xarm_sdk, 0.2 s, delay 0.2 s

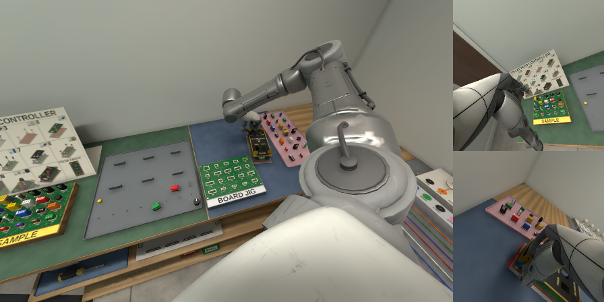R 548 -565 58, 1 0 -100, -47 -88 0, 11, tips 17 33 122, 19 70 124, 7 49 67, -11 47 60. L 579 345 417, 0 0 -100, -100 0 0, 104, tips 9 10 133, 25 -112 135, 6 -113 135, -11 -113 131. Base. Head -39 48. Camera 116 -50 642, 51 -42 -75, -63 -77 0
right.set_servo_cartesian([547.6, -564.9, 57.6, -179.8, -0.3, -27.8])
right.set_gripper_position(88)
right.move_thumb(16.7, 32.6, 122.0)
right.move_index(18.8, 69.8, 123.8)
right.move_middle(7.1, 49.1, 67.4)
right.move_ring(-10.7, 46.7, 60.3)
left.set_servo_cartesian([579.4, 344.7, 417.3, 179.8, 0.0, -90.0])
left.set_gripper_position(850)
left.move_thumb(8.8, 9.9, 133.1)
left.move_index(24.9, -112.5, 134.8)
left.move_middle(6.5, -112.6, 135.3)
left.move_ring(-11.4, -113.3, 131.3)
base.move(0.0, 0.0, 0.0)
head.move(-39.3, 48.3)

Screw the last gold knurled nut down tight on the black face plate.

right.set_servo_cartesian([547.7, -566.1, 58.5, -179.8, -0.2, -16.3])
right.set_gripper_position(109)
right.move_thumb(17.0, 30.4, 122.0)
right.move_index(17.8, 71.8, 123.8)
right.move_middle(7.1, 47.5, 76.4)
right.move_ring(-10.7, 44.9, 66.2)
left.set_servo_cartesian([579.5, 344.8, 417.3, 179.8, -0.1, -90.0])
base.move(-0.1, 0.0, 0.0)
head.move(-39.2, 48.3)
